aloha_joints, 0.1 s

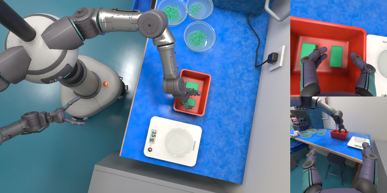R joints 130 29 21 143 -69 55 64, 260 -6 158, 33 94 -7, 94 -32 11, 83, tips 0 -50 96, 8 49 97, -8 49 97. L joints 122 51 33 85 77 48 -3, 444 382 67, 45 33 -83, 71 -70 10, 44, tips 0 28 96, 8 -27 97, -8 -27 97. Torso joints 213. Camera 444 152 1056, -11 8 -99, 53 85 1
[2.131, 0.895, 0.568, 1.483, 1.344, 0.832, -0.050, 0.52, 0.000, 0.028, 0.096, 0.008, -0.027, 0.097, -0.008, -0.027, 0.097, 2.274, 0.515, 0.361, 2.502, -1.212, 0.962, 1.112, 1.00, 0.000, -0.050, 0.096, 0.008, 0.049, 0.097, -0.008, 0.049, 0.097, 0.213]

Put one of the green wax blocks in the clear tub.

[2.091, 0.890, 0.562, 1.473, 1.322, 0.803, -0.021, 0.53, 0.000, 0.028, 0.096, 0.008, -0.027, 0.097, -0.008, -0.027, 0.096, 2.274, 0.515, 0.361, 2.502, -1.212, 0.962, 1.112, 1.00, 0.000, -0.050, 0.096, 0.008, 0.049, 0.097, -0.008, 0.049, 0.097, 0.213]
